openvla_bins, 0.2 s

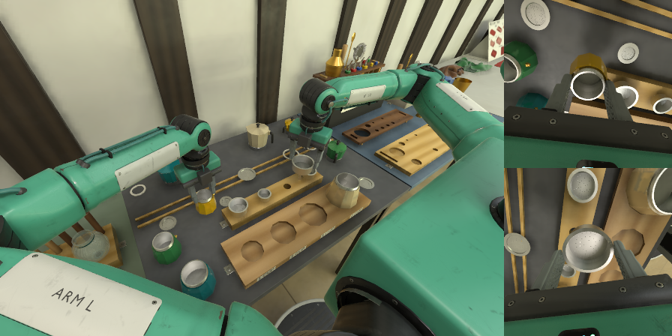R 162 -27 704, -1 73 68, 83 39 -41, 70. L -140 74 649, 0 74 67, 79 -41 46, 46. Base. Camera 619, 0 -74 -68

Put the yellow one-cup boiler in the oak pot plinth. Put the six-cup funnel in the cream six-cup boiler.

161 118 108 128 128 128 141 155 132 101 128 122 122 84 128 128 128
